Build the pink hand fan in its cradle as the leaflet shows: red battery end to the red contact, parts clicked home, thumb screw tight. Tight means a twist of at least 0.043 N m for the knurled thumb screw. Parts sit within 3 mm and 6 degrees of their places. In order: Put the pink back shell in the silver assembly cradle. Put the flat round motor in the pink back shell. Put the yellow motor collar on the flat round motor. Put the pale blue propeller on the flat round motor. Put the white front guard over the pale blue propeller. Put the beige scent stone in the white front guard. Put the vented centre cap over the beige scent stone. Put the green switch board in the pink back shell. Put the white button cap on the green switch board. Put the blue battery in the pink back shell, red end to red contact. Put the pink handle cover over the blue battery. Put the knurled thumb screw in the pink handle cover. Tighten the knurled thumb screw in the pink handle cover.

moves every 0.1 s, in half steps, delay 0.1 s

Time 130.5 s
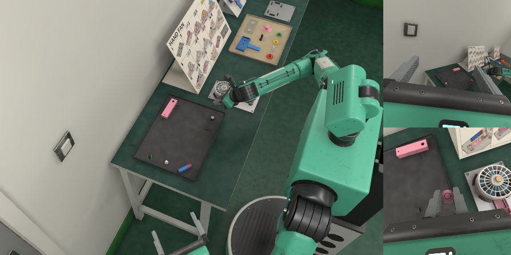C557 R537855524444575535554500584024e650814544 L492761340459506591590487542110e560839288

R537500600502508499500
R537502600500508500500
R533504593501506502500
R525518564500504500500
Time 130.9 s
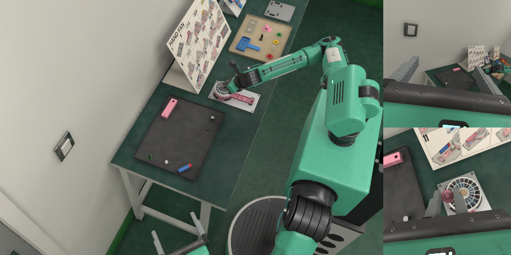C557 R544856546446575539558500581024e660799549 L492761340459506591590487542110e560839288

R515528533500502500500
R505522511
hold
hold
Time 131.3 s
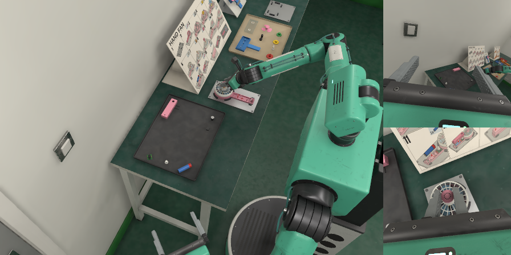C557 R546860553446575539559500581024e663795550 L492761340459507591590487542110e560839288

hold
hold
hold
R501498498
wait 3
R502502499
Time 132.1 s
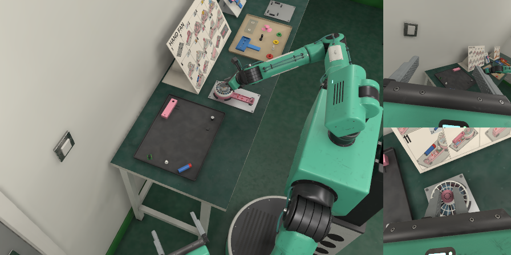C557 R546860552446575539559500581024e663795550 L492761340459507591590487542110e560839288

R501504498
R501510498
R502512499
R502512499
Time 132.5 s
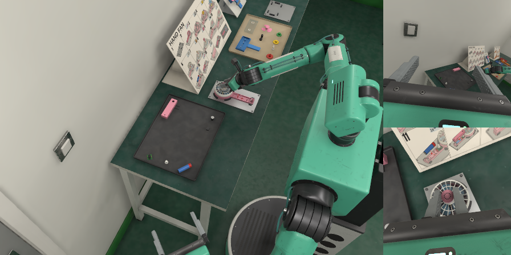C557 R546862552447575539559500581024e663796550 L492761340459507591590487542110e560839288

R501510498
R501510498
R502508499
hold
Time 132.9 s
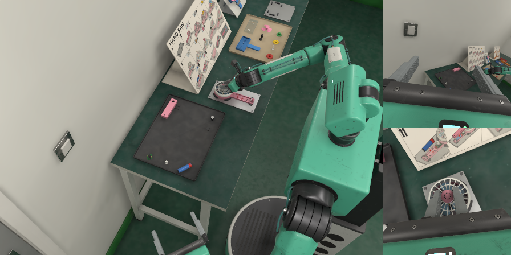C557 R546865552447575539559500581024e663798549 L492761340459507591590487542110e560839288

hold
R502502499
R502506499
R502508499
R502510499
hold
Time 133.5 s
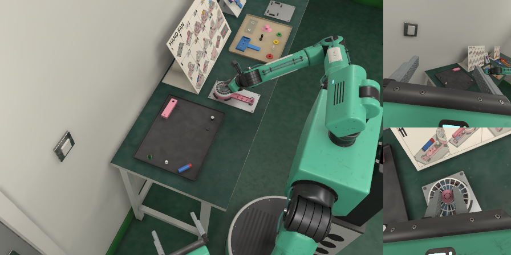C557 R546865552446574540559500581024e663798549 L492761340459506591590487542110e560839288

hold
R501504498
R501498498
R501496498
R501492498
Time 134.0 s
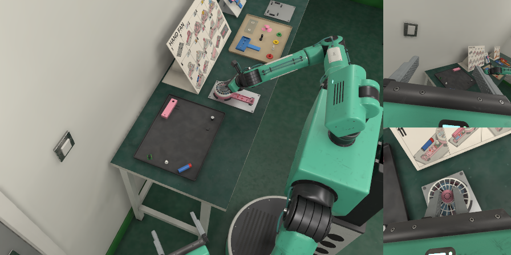C557 R546865552447575540559500581024e663798549 L492761340459507591590487542110e560839288

hold
hold
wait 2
R501500498
R501504498500500500512
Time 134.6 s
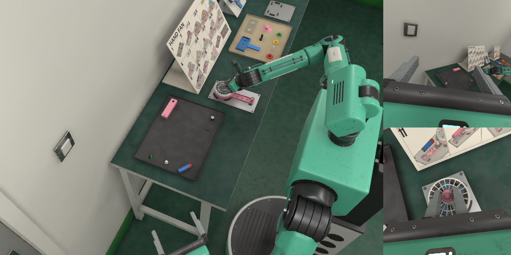C557 R546864552447575540559500581024e663798549 L492761340459507591590487542110e560839288

hold
R502500499
hold
hold
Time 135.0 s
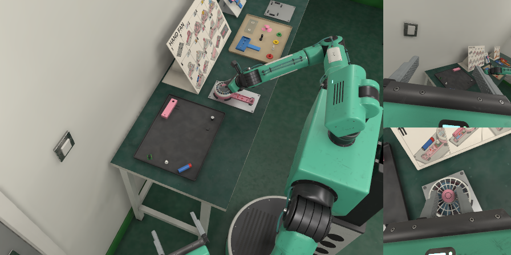C557 R546865552447575540559500581036e663798549 L492761340459507591590487542110e560839288

hold
R499472498
R494450491501498502500
R468448465501490502500
R444464438501484502500
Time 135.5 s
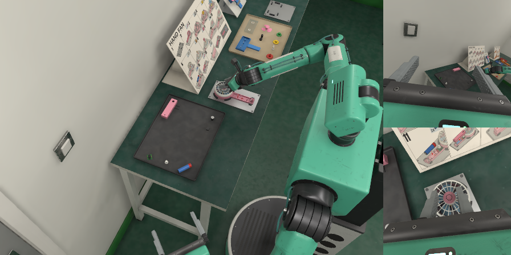C557 R545860551446574539559500581036e663796550 L492761340459507591590487542110e560839288

R428480422499480502500
R422492417501478502500
R422498417501478504500
R424498415501478504500e429564473
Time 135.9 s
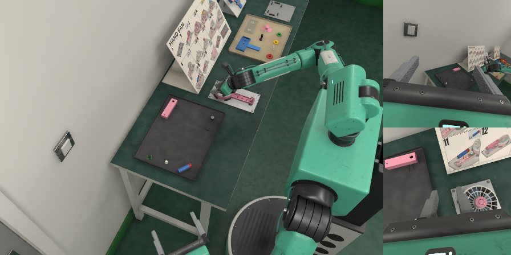C557 R531855536440574531547500588036e652806548 L492761340459507591590487542110e560839288

R424498415501478504500e426558472
R424498415501478504500e424550470
R424498415499478504500e422542469
R424496415499478502500e421536467
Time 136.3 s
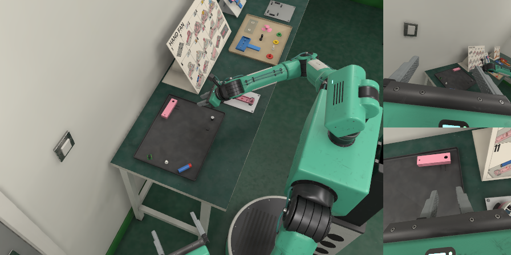C557 R514855518434572522532501595036e636818542 L492761340459507591590487542110e560839288

R424496415501478504500
R424498415501478504500
R426498414501478504500
R426496416499478502500
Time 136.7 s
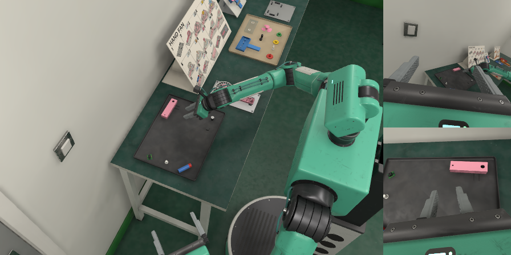C557 R500855502431571513519501598036e619825534 L492761340459507591590487542110e560839288

R426498416499476502500
R424498417501476504500e422510454
R427498418501478504500
R428498416499478504500
